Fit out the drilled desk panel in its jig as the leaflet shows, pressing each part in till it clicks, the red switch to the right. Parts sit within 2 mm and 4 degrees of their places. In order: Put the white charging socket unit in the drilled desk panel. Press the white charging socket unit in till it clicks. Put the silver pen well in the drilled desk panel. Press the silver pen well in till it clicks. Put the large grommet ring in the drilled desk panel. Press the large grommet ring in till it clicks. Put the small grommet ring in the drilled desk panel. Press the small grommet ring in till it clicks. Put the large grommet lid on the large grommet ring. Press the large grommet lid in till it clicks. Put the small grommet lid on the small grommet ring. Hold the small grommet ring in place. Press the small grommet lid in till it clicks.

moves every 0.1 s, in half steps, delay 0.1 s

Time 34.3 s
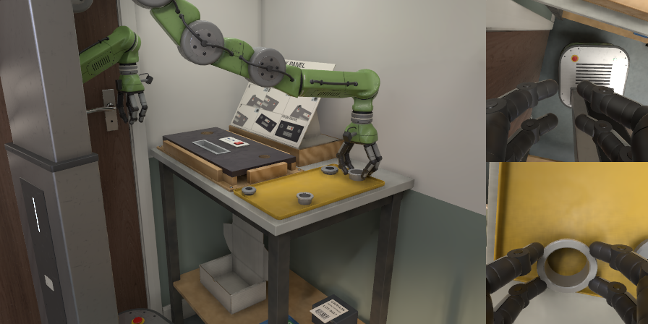C518 R583602539500600501425500566040t519472646i518528646m482528646r482472646e511524517 L405572591500600500574500433017t518516646i518484647m482484647r482516647e350535543

R460424515
R430422528
R403442543
R383468551
R378486555
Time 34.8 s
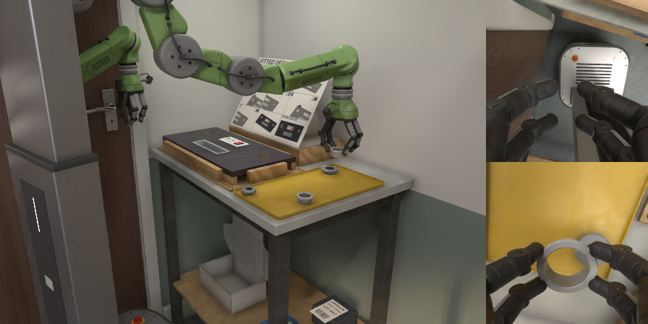C518 R563586548502600501425501566040t519472646i518528646m482528646r482472646e492531517 L405572591500600500574500433017t518516646i518484647m482484647r482516647e350535543

R378496560499500504500
R383500564
R387502569
R389502576
R393500582
